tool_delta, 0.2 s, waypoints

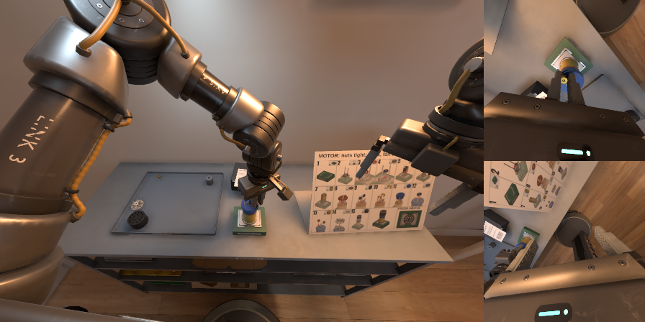R 299 250 195, 0 100 0, 70 0 -71, 110. L 48 444 291, 0 100 0, -89 1 -46, 13. Base. Camera 589, 0 67 74, 100 0 0

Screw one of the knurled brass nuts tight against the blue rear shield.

R499500500 L499500500499501465510
